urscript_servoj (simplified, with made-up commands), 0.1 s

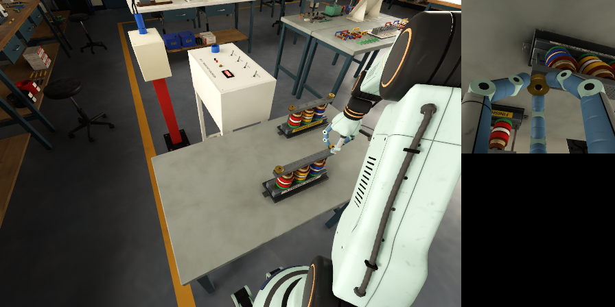R joints 49 27 96 8 52 -126, 330 -387 172, 0 1 -100, 30 95 1, 22, tips 0 -19 146, 17 9 146, -16 10 146. Torso joints 282. Base. Camera 43 178 709, 59 -27 -76, -42 -91 0
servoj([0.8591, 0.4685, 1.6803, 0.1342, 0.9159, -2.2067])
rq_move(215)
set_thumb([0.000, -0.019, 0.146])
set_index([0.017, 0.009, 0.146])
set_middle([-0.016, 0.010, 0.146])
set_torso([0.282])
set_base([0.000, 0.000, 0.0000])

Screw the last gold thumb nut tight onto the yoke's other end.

servoj([0.8589, 0.4706, 1.6765, 0.1331, 0.9220, -1.7257])
rq_move(242)
set_thumb([0.000, -0.008, 0.141])
set_index([0.002, -0.001, 0.137])
set_middle([-0.002, 0.002, 0.138])
